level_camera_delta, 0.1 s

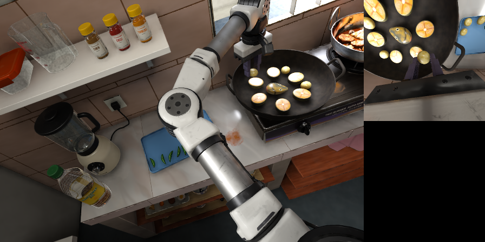R 125 515 565, 0 100 -1, -88 0 -48, 29. Base. Camera 1382, -19 78 59, 97 24 0

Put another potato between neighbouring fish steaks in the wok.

R522525541501514500495 B500500500
